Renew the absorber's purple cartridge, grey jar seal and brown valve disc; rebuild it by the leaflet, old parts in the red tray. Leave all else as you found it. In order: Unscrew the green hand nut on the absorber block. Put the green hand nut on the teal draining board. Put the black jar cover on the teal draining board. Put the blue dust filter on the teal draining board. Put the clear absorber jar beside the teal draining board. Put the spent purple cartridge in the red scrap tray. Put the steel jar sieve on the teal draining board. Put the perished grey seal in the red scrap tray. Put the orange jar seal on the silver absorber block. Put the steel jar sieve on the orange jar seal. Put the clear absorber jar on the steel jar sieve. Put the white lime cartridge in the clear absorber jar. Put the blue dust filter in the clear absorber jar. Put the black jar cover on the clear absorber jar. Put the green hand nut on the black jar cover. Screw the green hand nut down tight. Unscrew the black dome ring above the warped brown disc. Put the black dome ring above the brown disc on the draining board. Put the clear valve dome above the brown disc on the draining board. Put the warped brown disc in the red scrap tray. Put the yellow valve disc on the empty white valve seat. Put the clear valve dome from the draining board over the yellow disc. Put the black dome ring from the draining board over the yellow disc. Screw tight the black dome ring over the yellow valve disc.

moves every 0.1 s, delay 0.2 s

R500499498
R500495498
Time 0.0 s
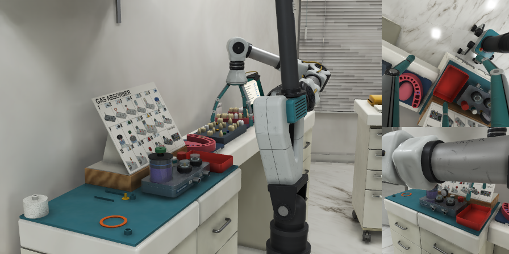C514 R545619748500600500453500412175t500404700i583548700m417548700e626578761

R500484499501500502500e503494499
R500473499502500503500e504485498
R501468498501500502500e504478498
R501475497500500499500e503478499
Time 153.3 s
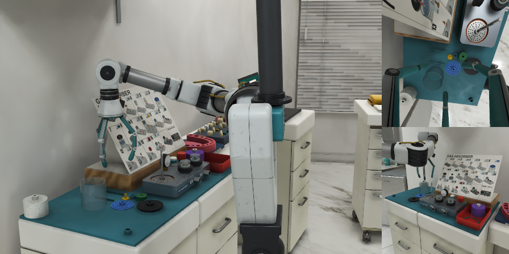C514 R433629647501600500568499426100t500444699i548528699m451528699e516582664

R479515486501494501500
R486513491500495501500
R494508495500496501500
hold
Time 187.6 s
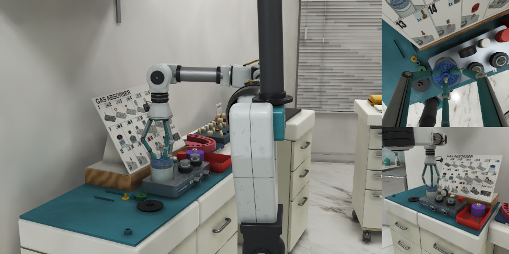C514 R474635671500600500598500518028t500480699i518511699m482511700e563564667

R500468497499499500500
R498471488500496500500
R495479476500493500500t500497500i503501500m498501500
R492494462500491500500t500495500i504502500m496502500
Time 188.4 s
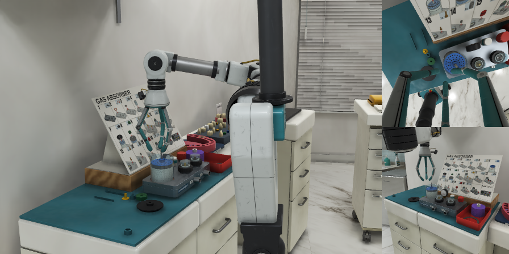C514 R471623659499600500596500528036t500475700i521512699m479512700e559566668

R492544458499490500500
R494542466499490500500
R496537473500489500500
R497530481500489500500
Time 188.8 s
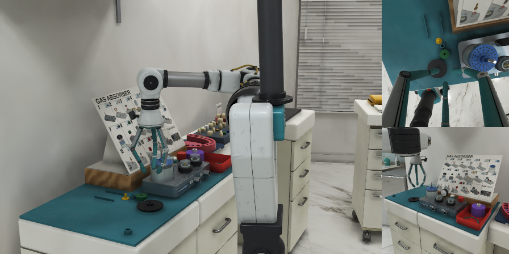C514 R467638642500600500591500541038t500475700i522512699m478513700e552570668

R498522487500490501500
R500513493
R500505496500497501500
hold
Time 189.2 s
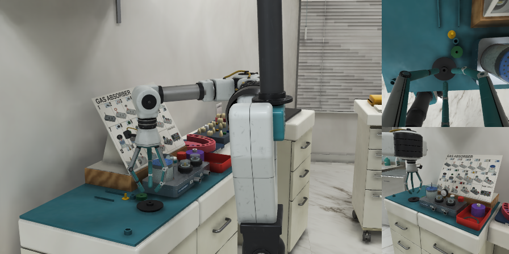C514 R466650634500600500585500553038t500475700i522512699m478513700e548573669

hold
hold
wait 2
R501505499
R501512499
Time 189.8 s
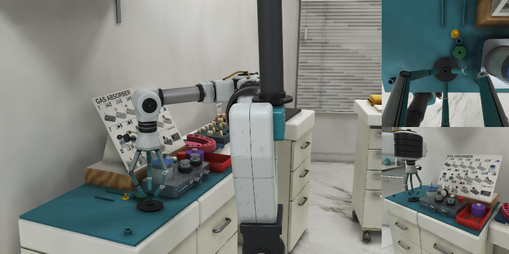C514 R466651634499600500583500555038t500475700i522512699m478513700e548574669

R501517499
R501518498t500503500i498499500m503498499
R501515498t500505500i496498500m505497499
R501511498500500500500t500505500m505497500e500497501
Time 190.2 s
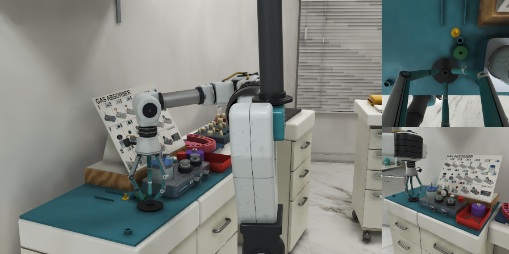C514 R466656634500600500583500555037t500475700i522512699m478513700e547574669

R501506499t500505500i496498500m504498500e500496500
Rt500505500i496498500m504498500e501497500
Rt500505500i496498500m504497500
Rt500505500i496498500m504498500
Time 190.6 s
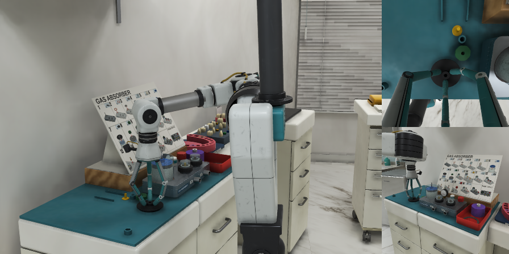C514 R466660634500600500583500555025t500481699i517510699m484509699e547574669

Rt500501500i500499500m500499500
Rt500506498i492495497m508495497
Rt500512495i485491494m516491493
Rt500517493i479488491m521488491
hold
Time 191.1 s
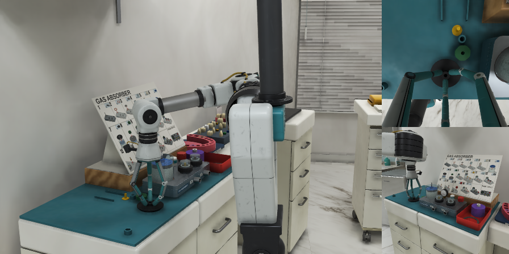C514 R466660634500600500583500555019t500485700i514508699m486508699e547574669

Rt500514495m520487491
R500498499i480490492
R500493499
R500486499
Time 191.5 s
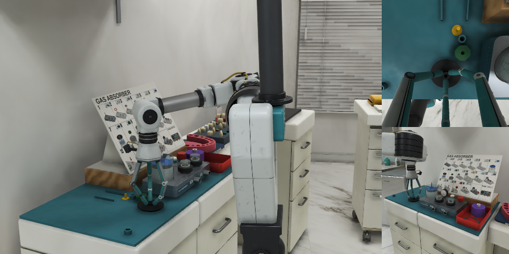C514 R466660634500600500584500555017t500487698i514508699m487509699e547574669

R501473499500497500500
R501461500500494500500
R502449504500492500500
R503442508500491500500
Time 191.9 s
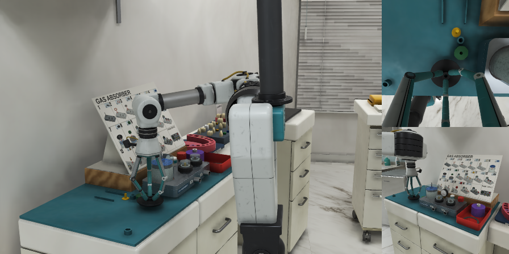C514 R466654634500600500582500557017t500487698i514508699m487509699e547573669

R504440515500491500500
R506441521500491499500
R508447531500491499500i479491492
R511455540500491499500
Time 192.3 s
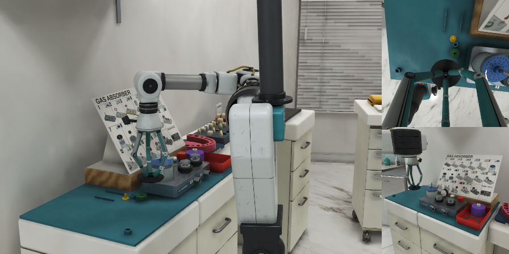C514 R467634638499600500576501565017t500487698i513508699m487509699e550570669

R513467548500491500500
R513479551500491500500
R512490548501491500500
R511499542501491500500
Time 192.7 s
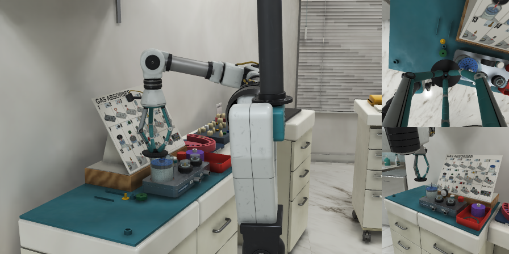C514 R470620653500600499568501574017t500487698i513509699m486508699e555567668

R508504531501491500500
R506507522501491500500
R504506511
R502502504501497500500
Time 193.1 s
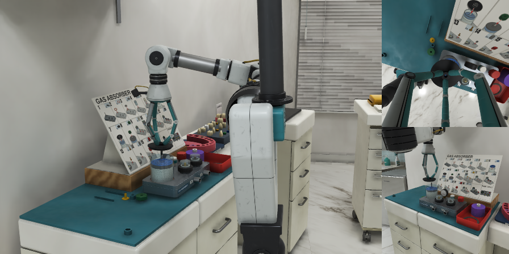C514 R473620668500600499559501581017t500487698i513509699m486508699e560565667

R501499500
Rt500512496m521488491
hold
hold
hold
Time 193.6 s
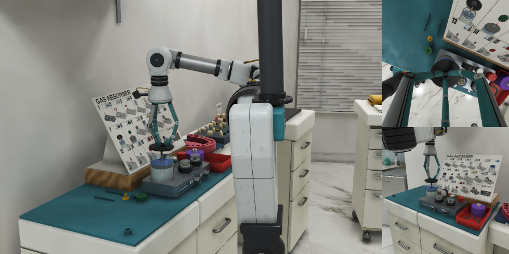C514 R474621670500600500556500583017t500487698i513509699m486508699e561565667

R501499498
R500502498
R500504499
R501505499
R501505499
R501505498
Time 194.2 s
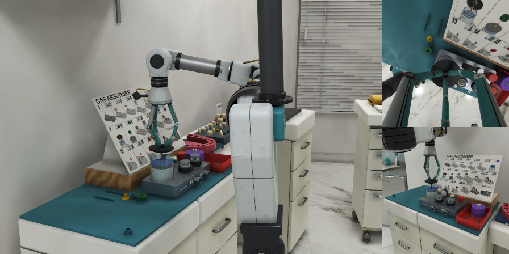C514 R474622670500600500556500583017t500487698i513509699m486508699e561565667

R500505498
R501506499
R501506499m522488491
R501505499
